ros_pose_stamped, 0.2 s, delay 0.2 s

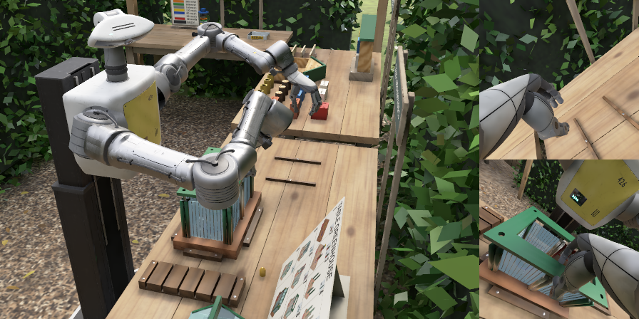R 428 -1 192, -1 3 -100, -100 5 1, 15, tips 16 29 122, 20 72 123, 7 48 67, -11 47 60. L 561 440 240, 1 -1 -100, -100 9 -1, 42, tips 14 -22 134, 25 -80 135, 6 -80 135, -11 -80 132. Base. Camera 761 -1188 926, -23 84 -48, 96 26 -1
right_pose: {position: {x: 0.4283, y: -0.0006, z: 0.1918}, orientation: {x: -0.689, y: 0.724, z: 0.014, w: 0.005}}
right_gripper: {position: 0.0152}
right_thumb: {thumb_x: 0.0161, thumb_y: 0.0288, thumb_z: 0.1220}
right_index: {index_x: 0.0195, index_y: 0.0720, index_z: 0.1230}
right_middle: {middle_x: 0.0069, middle_y: 0.0483, middle_z: 0.0674}
right_ring: {ring_x: -0.0111, ring_y: 0.0469, ring_z: 0.0602}
left_pose: {position: {x: 0.5607, y: 0.4399, z: 0.2399}, orientation: {x: 0.674, y: -0.739, z: 0.005, w: 0.001}}
left_gripper: {position: 0.0420}
left_thumb: {thumb_x: 0.0138, thumb_y: -0.0215, thumb_z: 0.1339}
left_index: {index_x: 0.0245, index_y: -0.0798, index_z: 0.1352}
left_middle: {middle_x: 0.0061, middle_y: -0.0796, middle_z: 0.1355}
left_ring: {ring_x: -0.0111, ring_y: -0.0801, ring_z: 0.1318}
base: {forward: 0.0000, left: 0.0000, turn_left: 0.000}

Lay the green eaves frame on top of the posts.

right_pose: {position: {x: 0.4278, y: -0.0001, z: 0.1706}, orientation: {x: -0.689, y: 0.725, z: 0.017, w: 0.005}}
right_gripper: {position: 0.0000}
right_thumb: {thumb_x: 0.0211, thumb_y: 0.0600, thumb_z: 0.1088}
right_index: {index_x: 0.0233, index_y: 0.0418, index_z: 0.1062}
right_middle: {middle_x: 0.0069, middle_y: 0.0483, middle_z: 0.0678}
right_ring: {ring_x: -0.0111, ring_y: 0.0463, ring_z: 0.0605}
left_pose: {position: {x: 0.5606, y: 0.4401, z: 0.2396}, orientation: {x: 0.674, y: -0.739, z: 0.005, w: 0.000}}
left_thumb: {thumb_x: 0.0137, thumb_y: -0.0216, thumb_z: 0.1338}
left_index: {index_x: 0.0245, index_y: -0.0799, index_z: 0.1352}
left_middle: {middle_x: 0.0061, middle_y: -0.0795, middle_z: 0.1355}
base: {forward: -0.0001, left: 0.0000, turn_left: 0.000}
